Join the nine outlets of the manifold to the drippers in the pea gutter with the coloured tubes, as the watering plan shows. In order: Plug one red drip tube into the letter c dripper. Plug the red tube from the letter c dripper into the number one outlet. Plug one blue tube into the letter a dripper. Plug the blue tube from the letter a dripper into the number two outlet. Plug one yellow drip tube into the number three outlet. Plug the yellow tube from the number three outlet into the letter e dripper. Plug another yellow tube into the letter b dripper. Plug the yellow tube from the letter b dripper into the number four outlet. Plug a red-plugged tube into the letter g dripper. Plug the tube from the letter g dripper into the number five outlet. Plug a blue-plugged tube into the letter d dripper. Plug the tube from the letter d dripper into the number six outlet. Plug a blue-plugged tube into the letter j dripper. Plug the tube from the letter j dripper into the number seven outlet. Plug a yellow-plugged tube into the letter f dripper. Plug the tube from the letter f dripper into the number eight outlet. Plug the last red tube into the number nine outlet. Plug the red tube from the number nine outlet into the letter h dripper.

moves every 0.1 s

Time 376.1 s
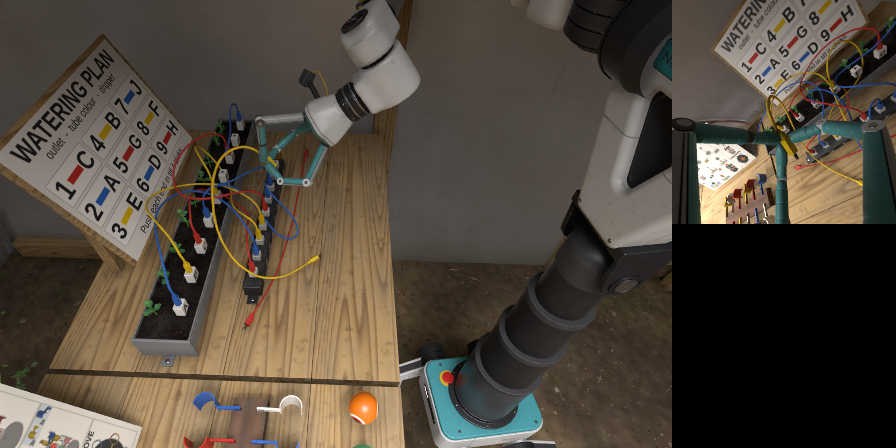C549 R461627393419557491554580527008t500490665i511507667m492501665e550558479

R471510554514498510500
R475507546512499509500
R480506534510499507500e520512509
R486504522507499505500e519521507
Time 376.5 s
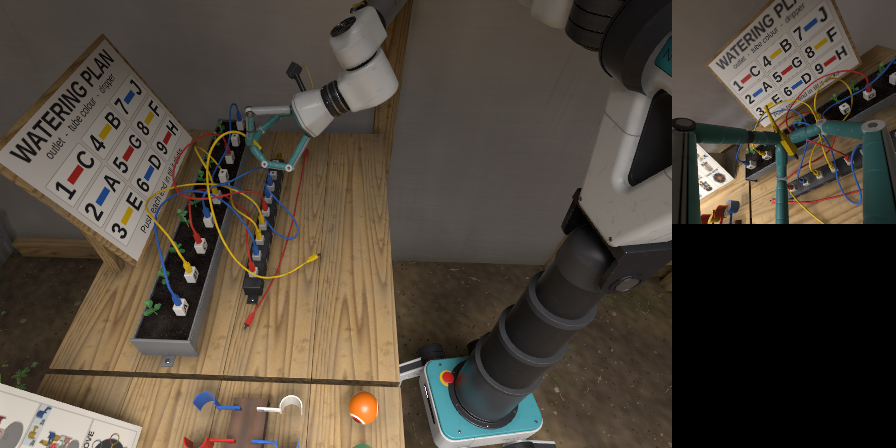C549 R451629409413550497545580540008t500490665i511507667m492501665e557560483

R492502514505500503500t500506497m508499497e519528506
R495500510503500503500e520527506
R496500508503500503500e518526504
R496500508e518524503
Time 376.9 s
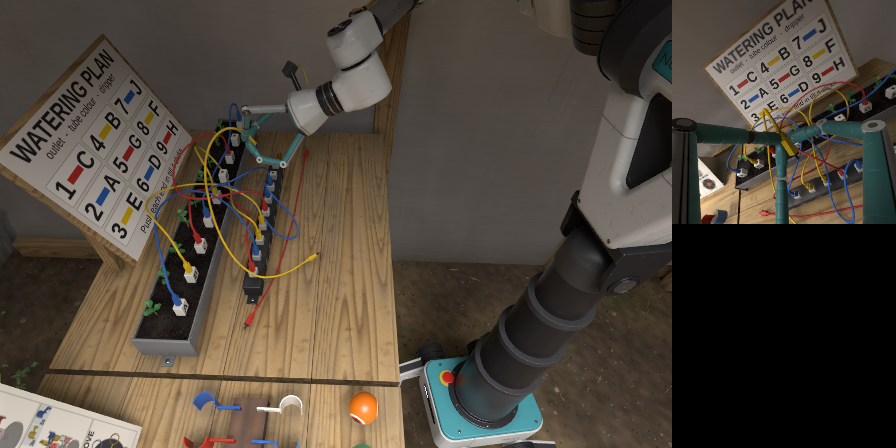C549 R449630414412548499542579544008t500491665i511508668m492501665e562569484

R496500509502500502500e518524502
R496500509502500502500e518525501
R497500508503500502500e517525500
R497500508503500503500e516524499
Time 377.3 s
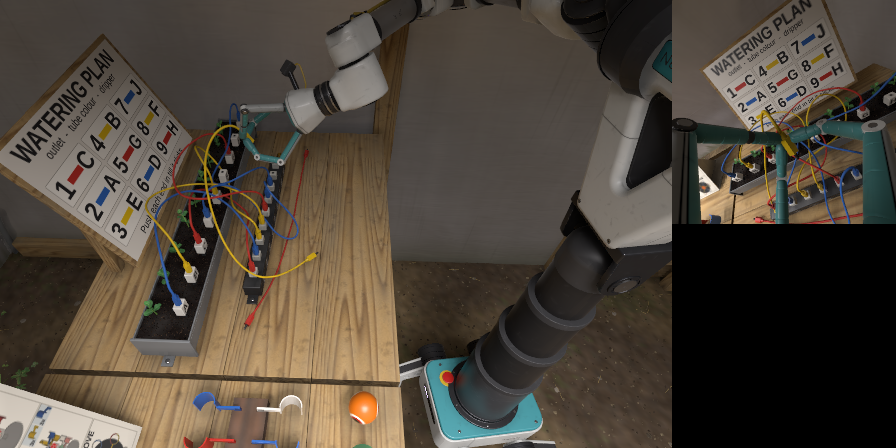C549 R447631417411546499541579546008t500491665i511508668m492501665e567577484

R496500509e516522499
R496500508502500502500e515521498
R496500508502501502500e514521498
R497500508502501502500e514521497
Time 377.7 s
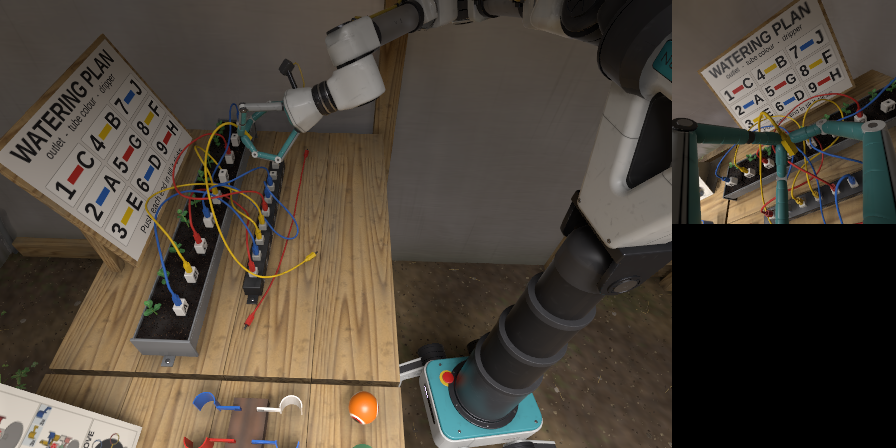C549 R445631420410544501539579548008t500491665i511508668m492501665e571584483

R497500508503500502500e513520496
R496500508503500502500e513518497
R495501509503500502500e513521495
R489506515504500504500e523548483
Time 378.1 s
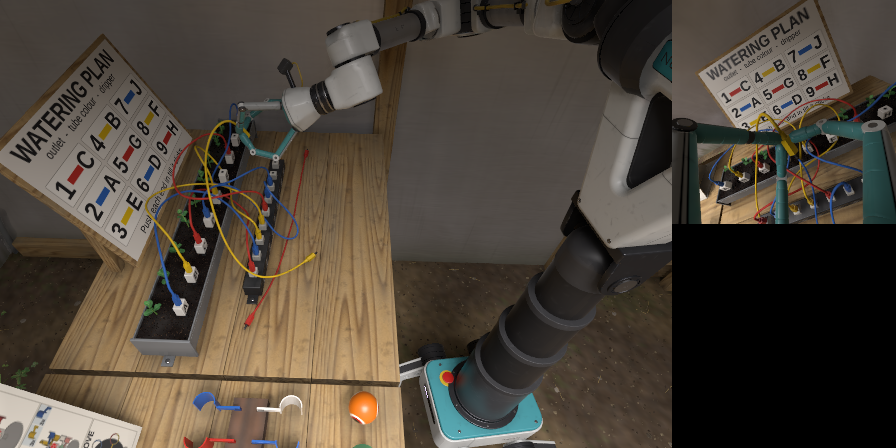C549 R444631422410543502538578550008t500491665i511508668m492501665e575591482

R483511526505501506500e532571469
R478519535506502508500e537585456
R476529538503504510500e534589441
R474539535500505511500e527584431
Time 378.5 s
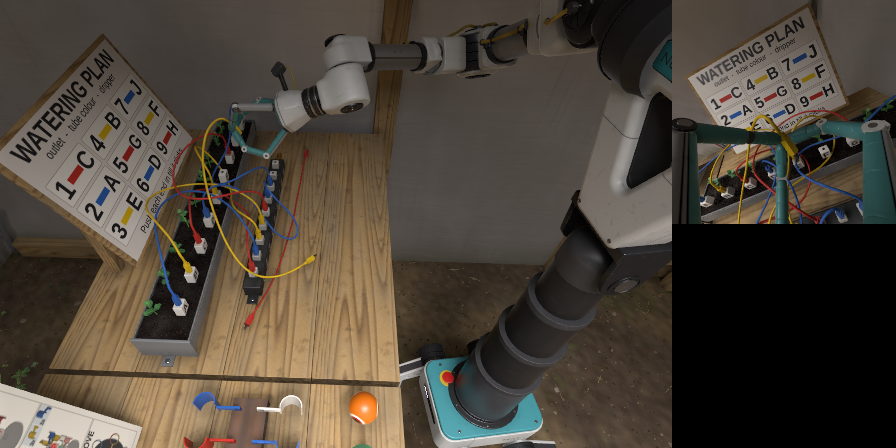C549 R437635431407536504533578554007t500491665i511508668m492501665e584614470

R474548530497506512500e517573429
R473553526495506513500e506558433
R474553521495506512500e496544442
R476550516495505510500e488531453
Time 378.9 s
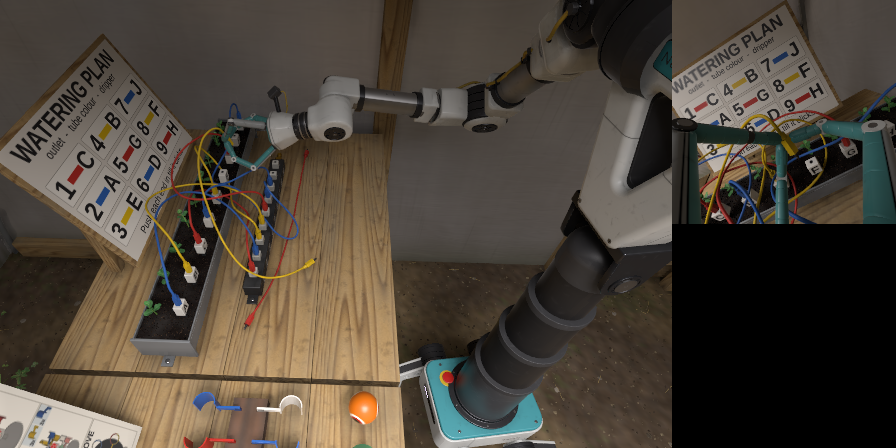C549 R428650441404525509526584548007t500491665i511508668m493501665e587634449

R480544512497504507500e484519466
R484537507498503505500e483510478
R489527504e486504488
R494515502e490501496
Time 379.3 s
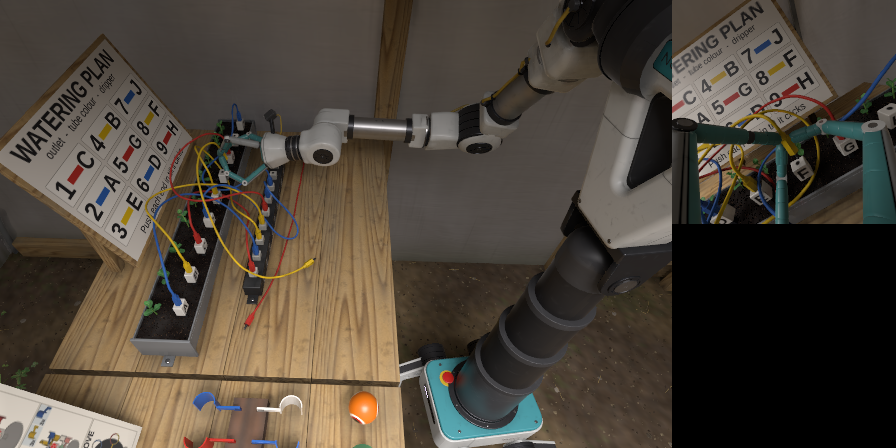C549 R422663445403519511522587545007t500491665i511508668m493501665e583640440

Re494500500
R500501500500500500500
hold
hold
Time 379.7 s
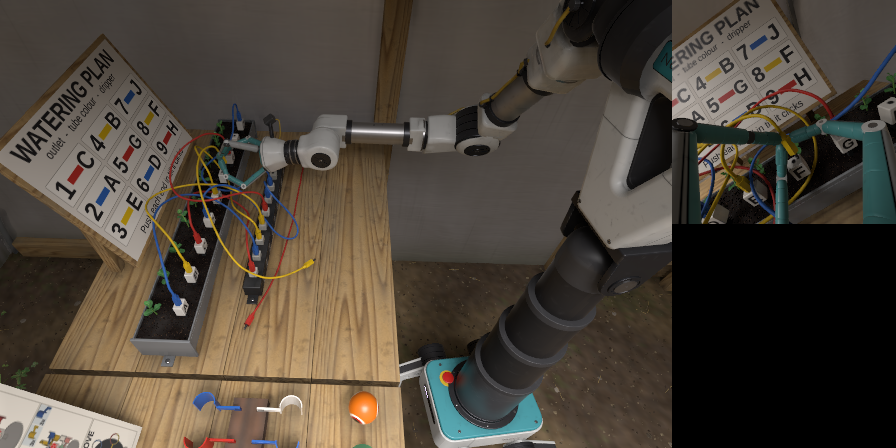C549 R421665445402519511522587545007t500491665i511508668m493501665e582640439

hold
hold
hold
hold
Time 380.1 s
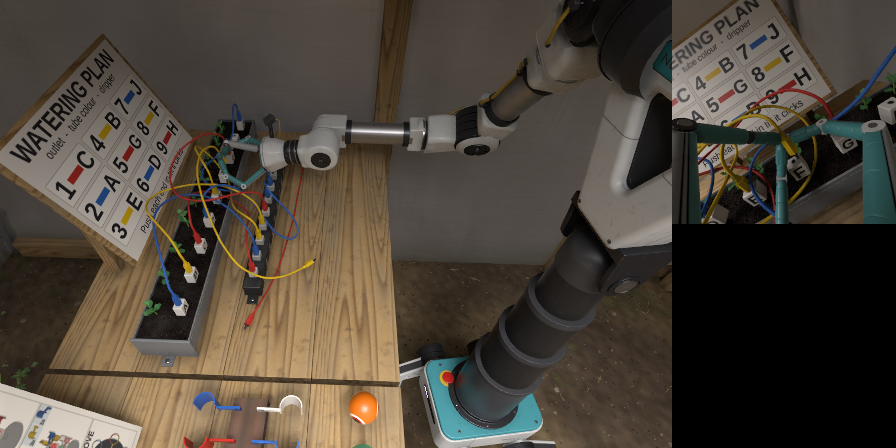C549 R421665445403519511522587545007t500491665i511508668m493501665e582640439

hold
hold
hold
hold
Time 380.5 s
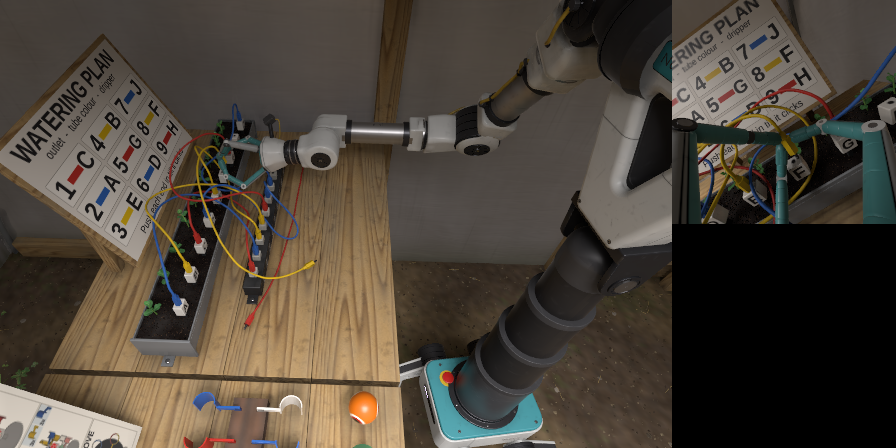C549 R421665445403519511522587545007t500491665i511508668m493501665e582640439

hold
hold
hold
hold
